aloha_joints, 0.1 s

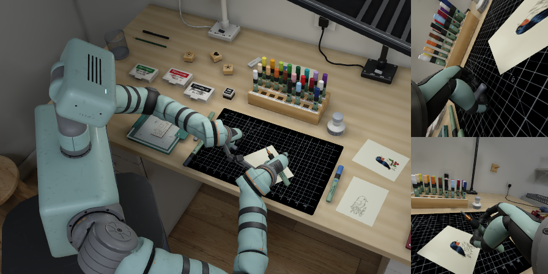R joints 61 36 -59 101 34 -50 104, 561 43 93, 10 63 -77, 97 9 21, 4, tips 14 27 90, 17 50 91, 5 38 53. L joints 41 38 -45 111 63 -140 131, 481 211 1, -10 18 -98, -87 -50 0, 10, tips 14 -23 90, 15 -56 91, 5 -37 63. Torso joints 187. Camera 239 -739 1195, 11 65 -75, 96 -27 -10
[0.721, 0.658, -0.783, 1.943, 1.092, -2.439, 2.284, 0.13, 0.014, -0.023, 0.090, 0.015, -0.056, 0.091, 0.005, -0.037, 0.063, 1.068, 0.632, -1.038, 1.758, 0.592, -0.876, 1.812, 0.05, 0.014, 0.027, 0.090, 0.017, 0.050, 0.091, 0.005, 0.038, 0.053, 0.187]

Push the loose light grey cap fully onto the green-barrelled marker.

[0.720, 0.657, -0.786, 1.940, 1.091, -2.435, 2.283, 0.09, 0.015, -0.025, 0.090, 0.015, -0.052, 0.092, 0.005, -0.037, 0.063, 1.069, 0.632, -1.038, 1.758, 0.593, -0.877, 1.812, 0.00, 0.016, 0.039, 0.085, 0.017, 0.039, 0.085, 0.005, 0.038, 0.053, 0.187]
